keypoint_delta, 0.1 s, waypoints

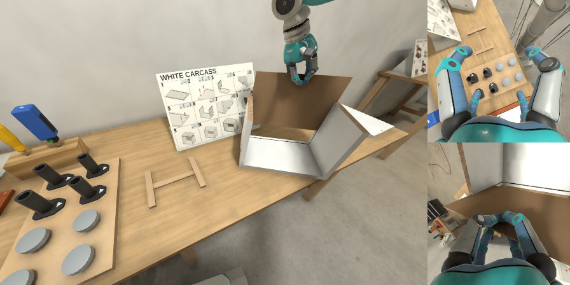R 284 157 465, 49 87 -2, -50 30 81, 0, tips 0 -4 121, 6 0 122, 0 9 121, -9 0 121. L -411 68 143, 64 77 2, 56 -45 -69, 110, tips 0 61 123, 62 0 123, 0 -62 123, -62 0 123. Base. Head -15 42. Camera 427, 0 67 74, 100 0 0

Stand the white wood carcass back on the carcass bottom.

R505551498490506506494502498t503536457i461500425m504461460r534498469 L500499498497505505502499499t500500500i500500500m500499500r500500500 B500500501 E501500
